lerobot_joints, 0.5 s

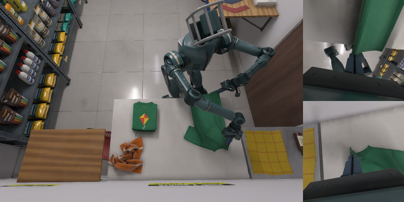R joints 103 11 -112 56 -103 75 -106, 684 -158 69, 45 -33 -83, -46 -88 9, 4. L joints 94 36 -88 115 112 -73 49, 347 26 68, -20 -38 -90, -41 -80 43, 3. Torso joints 266. Base. Camera 605 -670 1182, -36 17 -92, 47 88 -2
{"right_j1.pos": 102.5, "right_j2.pos": 11.0, "right_j3.pos": -112.2, "right_j4.pos": 55.8, "right_j5.pos": -102.7, "right_j6.pos": 75.2, "right_j7.pos": -105.8, "right_grip.pos": 4, "left_j1.pos": 94.2, "left_j2.pos": 36.2, "left_j3.pos": -88.2, "left_j4.pos": 114.7, "left_j5.pos": 111.7, "left_j6.pos": -72.7, "left_j7.pos": 49.0, "left_grip.pos": 3, "t1.pos": 266.0, "forward.pos": 0.0, "left.pos": 0.0, "turn_left.pos": 0.0}

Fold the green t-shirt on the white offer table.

{"right_j1.pos": 95.0, "right_j2.pos": -2.7, "right_j3.pos": -112.5, "right_j4.pos": 34.1, "right_j5.pos": -102.1, "right_j6.pos": 73.9, "right_j7.pos": -112.9, "right_grip.pos": 0, "left_j1.pos": 90.4, "left_j2.pos": 42.6, "left_j3.pos": -90.9, "left_j4.pos": 112.6, "left_j5.pos": 111.1, "left_j6.pos": -71.8, "left_j7.pos": 39.1, "left_grip.pos": 0, "t1.pos": 266.2, "forward.pos": 0.0, "left.pos": 0.0, "turn_left.pos": 0.0}
